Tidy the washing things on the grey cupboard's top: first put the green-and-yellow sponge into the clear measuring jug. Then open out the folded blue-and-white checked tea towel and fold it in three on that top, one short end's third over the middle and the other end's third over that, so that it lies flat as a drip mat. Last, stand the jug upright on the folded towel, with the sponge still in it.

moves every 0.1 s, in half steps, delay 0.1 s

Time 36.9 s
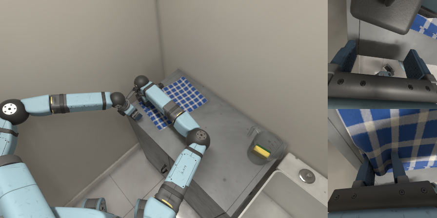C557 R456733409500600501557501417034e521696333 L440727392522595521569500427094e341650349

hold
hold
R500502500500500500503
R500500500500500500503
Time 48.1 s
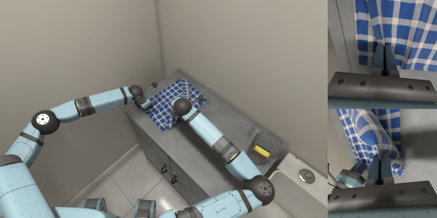C557 R502708381493587549554545429003e567687282 L461731404524595520556503417002e365667345

R541450447514510506500 L504420501490488473500e459464510
R546438433516512507500 L504398499487486468500e452466512
R543438436516510507500 L504402499487484468500e456470510
R541440442516510507500 L504406499487484468500e455470509
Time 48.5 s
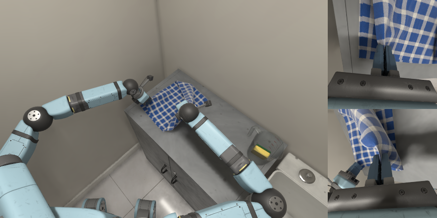C557 R510698370493581558548554430003e573680263 L461715404540590516562486423002e356659347

R539436443516512507500 L504406496486486469500e458472506
R532432445513510510500 L504404490483486472500
R525432449510510513500 L504406487479484476500
R524432453509510514500 L506410486474482480500
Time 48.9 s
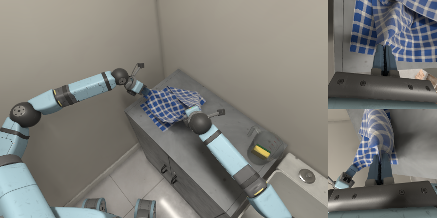C557 R517685359493575566540563433003e575675249 L462696402555582512565466432002e349655348

R520430455509510514500 L507412482473482482500e487472496
R515426456509510514500 L504410479473484482500e487470496
R511424458509510514500 L503410477473484482500e483472494
R510426459506510514500 L503410477473482482500e484474496
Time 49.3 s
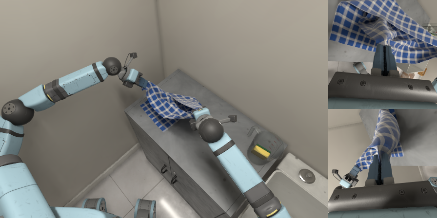C557 R521670349491569572527571435003e575671235 L463676399566575504567445450002e346649348

R512426459506510514500 L507412476473482482500e484474493
R512424459507510516500 L506410477473484482500e487474493
R511422457509508514500 L504408476474484480500e489474494
R508420460509508514500 L503408477474482480500e486472492
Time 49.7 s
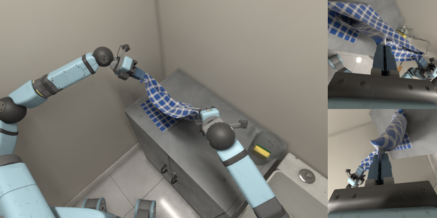C557 R524653340489564576514577437003e574670228 L464656393575566499563428472002e343643346

R508418460507510516500 L504408476473482482500e490470490
R508416460507510516500 L504404476470486482500e494470489
R505414460509508514500 L503404475470488482500
R504410462509506514500 L501404473470490485500
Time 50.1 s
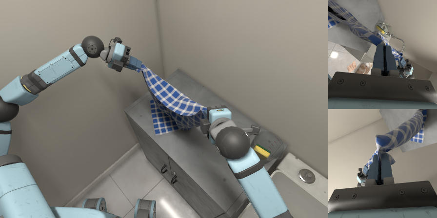C557 R526635330488558581501581442003e574671228 L465636388584555497554416496002e341636344

R501406462507506516500 L503404472469494486500
R500402463509506517500 L504400470470494485500e513486493
R498400465509504517500 L501400470470494485500e513486493
R498400465510504515500e494478609 L498398470469494486500e518490493
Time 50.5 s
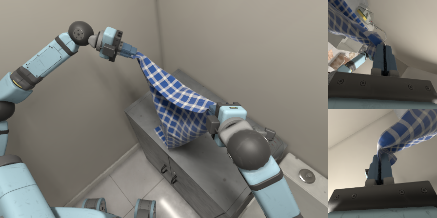C557 R526611321484550585487584448003e575670247 L466611381590542490543412522002e343631341

R498398465509506514500e487464608 L498398470467494485500e518484490
R497396463509506514500 L501398470469494483500
R497396463510506515500e476436578 L501396467470494485500e521478484
R497400463509506517500e479428538 L500400469470494485500
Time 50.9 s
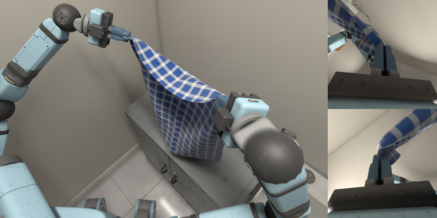C557 R526588312482542589475585454003e571659268 L466588374595528486532416545002e348626338

R494406460509506514500e483426509 L497406466470494485500
R487422453507504513500e487436490 L488422460474494489500
R477442449506502511500e491448480 L478440453479496496500e480480492
R469464444504500507500e496462473 L470464445486498503500e466490500
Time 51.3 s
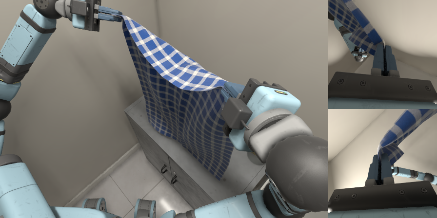C557 R524571304481536591465584459003e568648268 L465571367597518485523424561002e348621335

R464482439501498504500e497470466 L464482439494498509500e450486499
R460494435500498503500e497476469 L457494435497498511500e439482496
R459498437500498503500e496478482 L459500437497500511500e442480493
R473500462500498503500 L473500462
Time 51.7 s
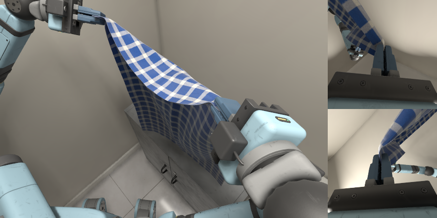C557 R517566291479534592462583460003e568640262 L457566354597521486525430567002e338618335

hold
R504502504 L504504504499500501500
hold
hold
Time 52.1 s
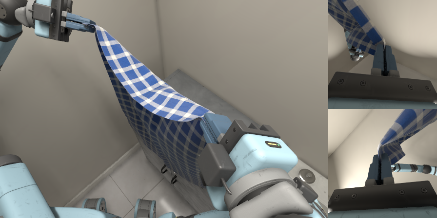C557 R514566286478534591461583460003e567639261 L454566350596524485528431567002e333616334

hold
hold
L501500504
hold
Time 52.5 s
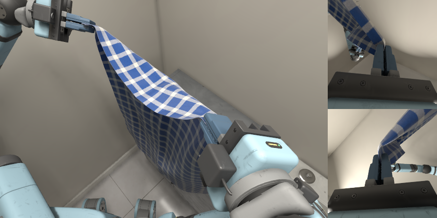C557 R513566286478534591461583460003e567639261 L454566349596524486527431567002e333616334

R499500499
hold
hold
hold
